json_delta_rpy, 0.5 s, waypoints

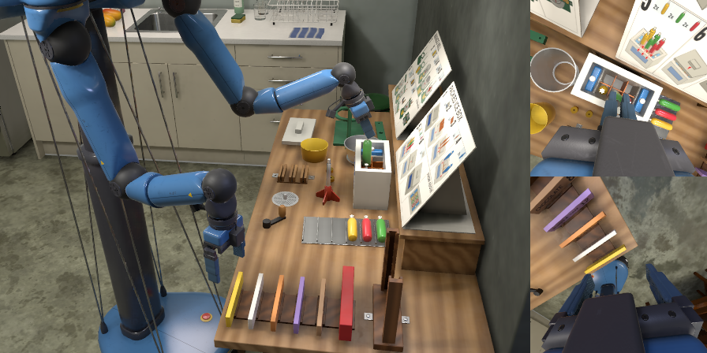R 519 -248 195, 0 0 -100, 0 -100 0, 94. L 584 476 230, 34 23 -91, 61 -79 3, 10. Base. Camera 1141 -1042 1063, -45 72 -53, 86 52 -3

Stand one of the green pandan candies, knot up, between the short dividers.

{"right": {"position": {"x": 0.0, "y": 0.1, "z": 0.0}}, "left": {"position": {"x": 3.5, "y": 0.6, "z": -73.8}, "rotation": {"roll": -0.9, "pitch": 1.4, "yaw": 0.0}, "grip": 0.01}, "base": {"forward": 0.1, "left": -0.1, "turn_left": 0.0}}
